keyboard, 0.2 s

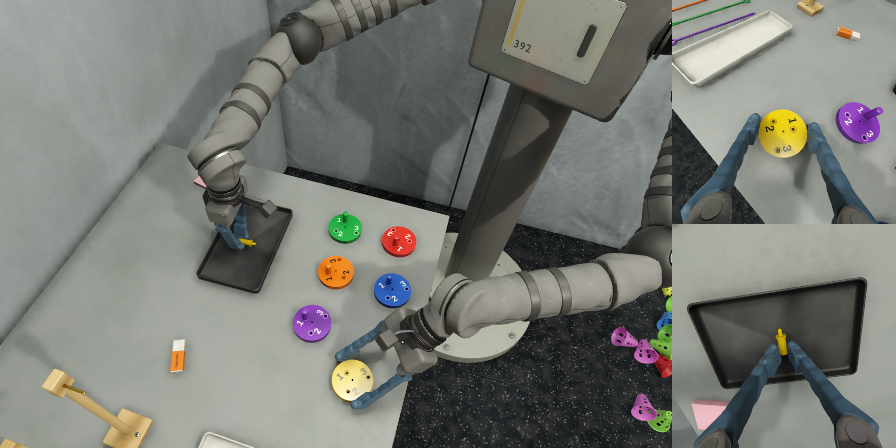R -219 855 591, -2 100 0, -26 0 -97, 10. L 26 851 286, -66 72 -21, -30 0 95, 73. Camera 873, -1 80 59, 100 1 0

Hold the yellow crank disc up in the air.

R> x10 L> d1 f1 z15
